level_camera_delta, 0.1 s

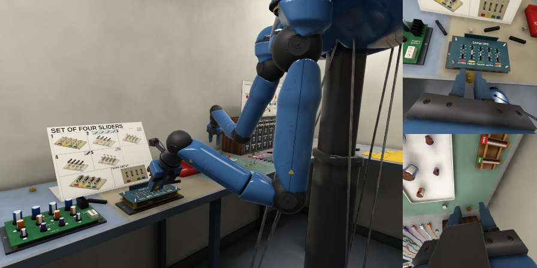R 91 298 1613, 0 91 41, -88 -20 44, 42. L -148 308 819, -40 76 51, 79 0 61, 22. Base. Camera 408, 0 15 99, 100 -2 0

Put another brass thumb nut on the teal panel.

R524508547500491490500 L500500500500500500478
